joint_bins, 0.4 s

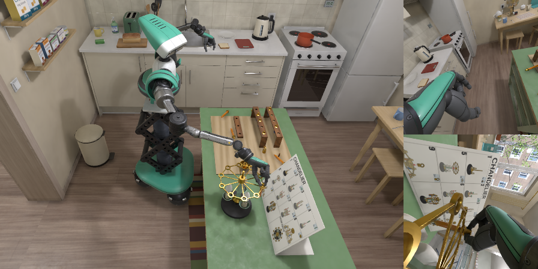R joints 72 71 -69 56 35 -30 -15, 577 -757 238, 12 -86 -49, 99 14 0, 3, tips 15 33 124, 16 57 125, 7 45 63, -10 43 57, -21 41 52. L joints 102 116 -63 135 92 -82 55, 330 401 378, 13 -23 -96, -86 -50 0, 32, tips 15 -14 124, 15 -80 125, 7 -44 74, -10 -40 66, -21 -39 59. Torso joints 291. Base. Camera 243 -1546 1278, 2 73 -68, 100 1 4

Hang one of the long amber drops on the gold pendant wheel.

128 127 128 127 128 129 128 0 128 128 128 128 128 128 128 128 128 128 128 128 128 128 128 128 128 128 128 128 128 128 86 128 128 128 128 128 128 128 128 128 128 128 128 128 128 128 128 128 128 128
